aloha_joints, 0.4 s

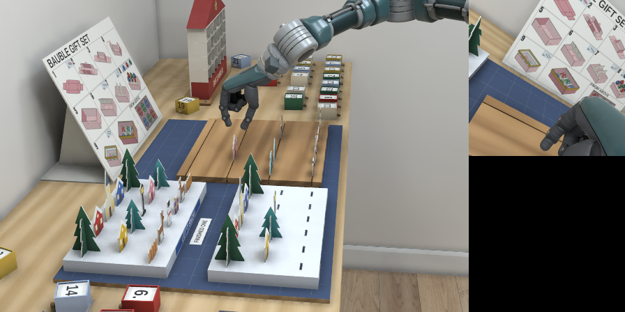R joints 91 49 -100 96 48 -62 73, 660 -206 116, 12 -1 -99, 97 -22 12, 9, tips 15 30 124, 15 64 126, 6 43 74, -10 40 66, -22 40 59. Torso joints 669. Base. Camera 498 1237 654, 11 -91 -39, -99 -11 -2
[1.586, 0.854, -1.739, 1.668, 0.831, -1.080, 1.282, 0.09, 0.015, 0.030, 0.124, 0.015, 0.064, 0.126, 0.006, 0.043, 0.074, -0.010, 0.040, 0.066, -0.022, 0.040, 0.059, 0.669, 0.000, 0.000, 0.000]

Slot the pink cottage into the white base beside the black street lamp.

[1.554, 0.877, -1.742, 1.623, 0.819, -1.018, 1.250, 0.09, 0.015, 0.030, 0.124, 0.015, 0.064, 0.126, 0.006, 0.044, 0.074, -0.010, 0.040, 0.066, -0.022, 0.040, 0.060, 0.669, 0.000, 0.000, 0.000]
